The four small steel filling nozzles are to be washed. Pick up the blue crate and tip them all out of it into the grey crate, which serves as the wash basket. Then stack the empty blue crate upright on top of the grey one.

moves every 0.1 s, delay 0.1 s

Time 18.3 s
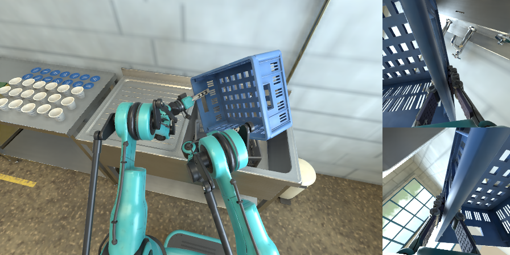C551 R558663374594487530471424559009e518596305 L517662439578503563451565558009e464593327

R494518494485498520500 L487522493487497519500
R495518494485497520500 L487521493487497518500
R495517495485497520500 L488521494487497518500
R496517495485497520500 L489520494487497518500
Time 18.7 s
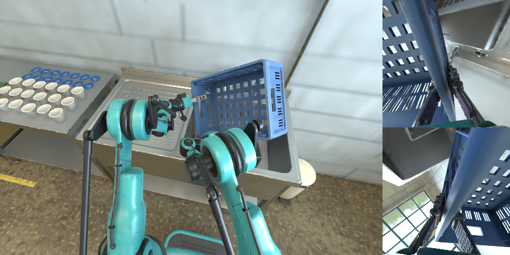C551 R555671373593517533488431572009e519585297 L513671437571535561433559544009e464584321

R497517496485497519500 L490520495487497518500
R498517496485497519500 L490519495488497518500
R500517497485497519500 L491519495487497518500
R501516498485497519500 L492519496487497518500
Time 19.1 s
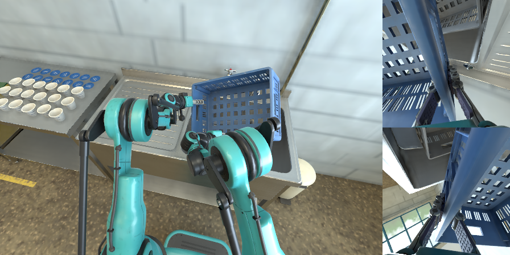C551 R554677373585543530499443582009e524578292 L510678435558560555419549533009e466580317

R502516498485497519500 L494520496487497517500
R503517499485497518500 L494520497487497517500
R504517500485497518500 L495520497487497517500
R505517501484497518500 L496520498487497517500
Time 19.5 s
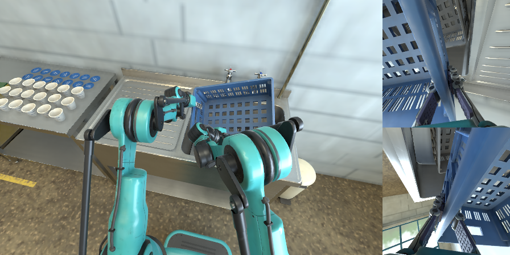C551 R555683373572565523507460591009e530574289 L508686434541580544409535522009e469581318

R507518502484497518500 L497521499487497517500
R507518503484497518500 L498521500487497517500
R509519505484497518500 L499522501486497517500
R509518505484497517500 L500522501487497516500
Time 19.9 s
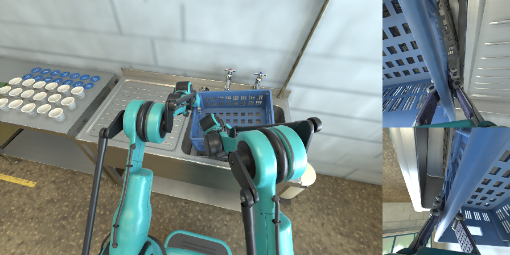C551 R557689374558580513510477597009e534573290 L508693433524592531403520515009e473586321

R509517505486498515500 L500519501488498514500
R508514504488498513500 L500516501491498511500
R505508502 L500509501495499507500
R503502500
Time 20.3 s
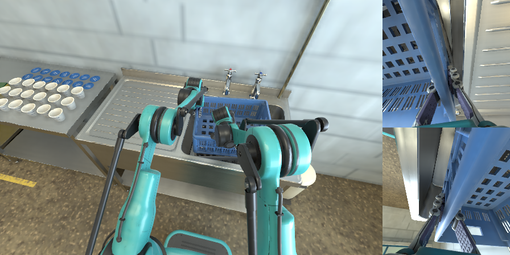C551 R559696376543590500510495599009e539577294 L508700433507598516401505511009e478596327

R501498499499500501500
hold
hold
hold
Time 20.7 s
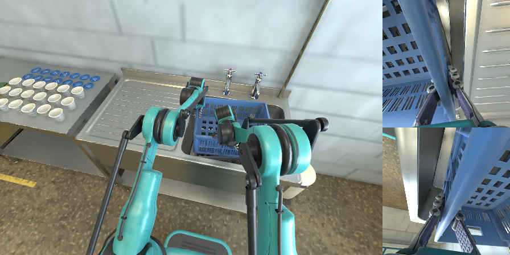C551 R560697377541591499510497599009e541578296 L508700433505599514401503510009e480599329

R502507503500498500500 L497508502503498498500
R504517507501496499500 L495517503503497498500
R507521513502494499500 L494521505504495498500
R507518516502494498500 L493518506504494497500
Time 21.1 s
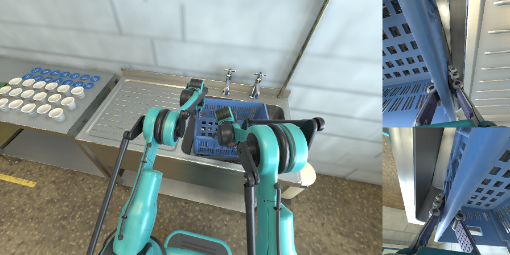C551 R560700379542591500508496600009e541580298 L508704434505599515400504508009e480601329

R506512513502494498500 L494512505504494497500
R504508509 L495508503
R503506504 L496507502
R502506502 L497506502503499499500
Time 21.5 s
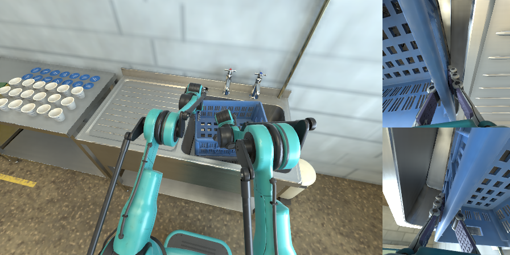C551 R562706383543590504502495600009e541584301 L507709435505598517400505502009e479604331

R501503500 L498504501
L498501501
R500498498
hold
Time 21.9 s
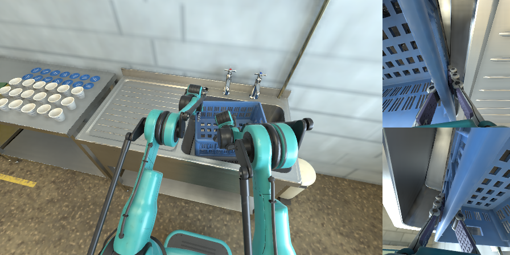C551 R562708384543590505501494600009e541586303 L506711436505598517400505502009e479605331

hold
R500496499500500500500 L500497499500501500500
hold
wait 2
L500496498
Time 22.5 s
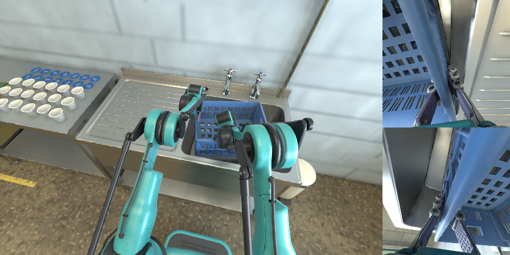C551 R563707383543590504501495600009e541586303 L507711435505598517400505502009e480605331

hold
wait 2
R500499499500500500527 L500498499500500500526
hold
hold
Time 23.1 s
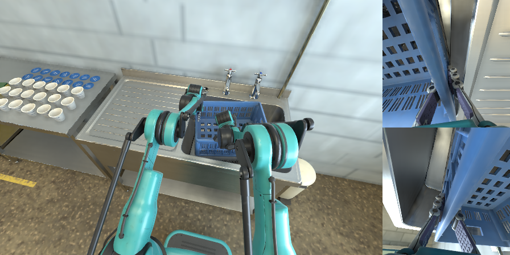C551 R563707384543590504501495600021e541586303 L507710435505598517400504501017e480605331

hold
hold
hold
R498496499 L500496499501500500500
R495488498 L498489498502500499500
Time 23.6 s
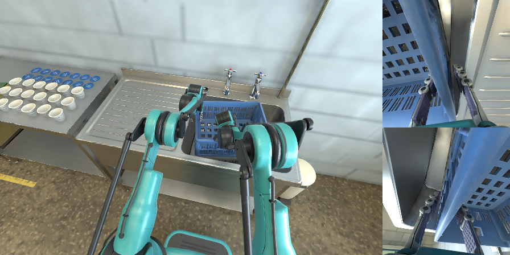C551 R563707384543590504501495600036e541586303 L507710435505598517400505501036e480605331

R489478497 L496478496503500498500
R482462497 L495461492
R476449496 L495445489
R471439496 L496433486
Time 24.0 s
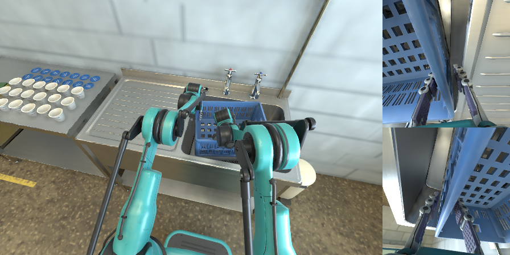C551 R560702383543590504501495600036e540583300 L506705435506598519400506502036e478600329

R469434495500500499514 L496427485500500500514
R469432495 L496426485
R470433496501500500528 L496428485500500501528
R473440496 L496435486
